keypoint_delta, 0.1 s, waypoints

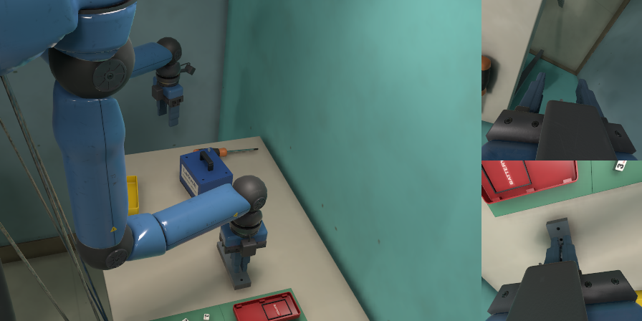R 85 1024 883, -1 100 0, -96 0 -29, 8. L -134 1016 1442, 0 100 0, -60 0 80, 55. Base. Camera 1076, 5 63 78, 100 -9 0

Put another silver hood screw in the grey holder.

R500504501493500497508500502 L499500500500501501501501501 B500500500
